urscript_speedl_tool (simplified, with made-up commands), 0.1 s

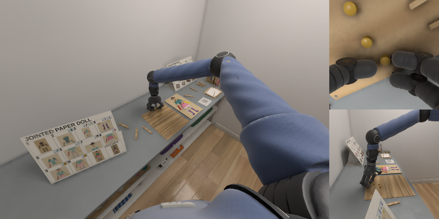R -89 722 757, -2 98 17, -99 0 -14, 17, tips 0 -21 159, 15 19 161, -15 18 160. Base. Camera 729, 0 69 72, 100 0 0

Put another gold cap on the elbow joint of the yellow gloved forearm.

speedl(in_tool([0.000, 0.000, 0.000, 0.00, 0.00, 0.00]), a=5)
rq_move(246)
set_thumb([0.000, 0.000, 0.000])
set_index([0.000, 0.000, 0.000])
set_middle([0.000, 0.000, 0.000])
set_base([0.000, 0.000, 0.00])
